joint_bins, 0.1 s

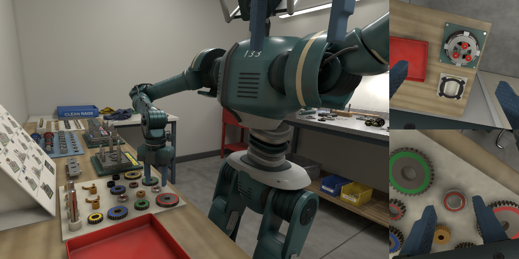R joints 63 46 -94 127 61 -83 38, 305 -148 36, 0 0 -100, -71 70 0, 46. L joints 5 126 29 117 -43 98 -141, 289 300 433, 0 0 -100, 0 100 0, 110. Torso joints 476. Base. Camera 564 515 379, -50 -83 -23, -86 51 3

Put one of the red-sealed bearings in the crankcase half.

126 127 127 126 126 130 128 106 128 128 128 128 128 128 128 255 128 128 128 128
